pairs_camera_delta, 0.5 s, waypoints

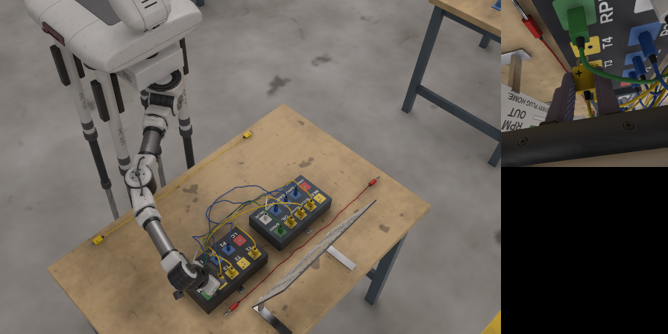R -102 358 1694, 41 22 89, -70 -55 46, 23. Base. Camera 1649, 1 -64 -77

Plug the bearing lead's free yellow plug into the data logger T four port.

position x=-3 y=-3 z=+2 rotation rx=+0.2 ry=+0.0 rz=+0.0 grip=-23 | base forward=+0 left=+0 turn_left=+0.0
